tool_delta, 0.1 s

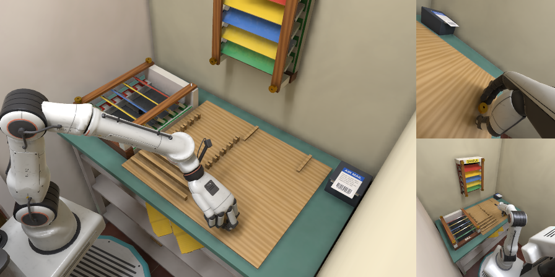R 54 1002 608, 4 100 -3, 77 -5 -64, 41, tips 21 36 177, 34 98 178, 9 98 178, -14 57 94, -30 55 84. Base. Camera 1034, 1 72 70, 100 -2 0

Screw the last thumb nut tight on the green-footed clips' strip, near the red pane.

R500500501499500500494t501506499i500496499m500496499r500501499l500500498 B500500500
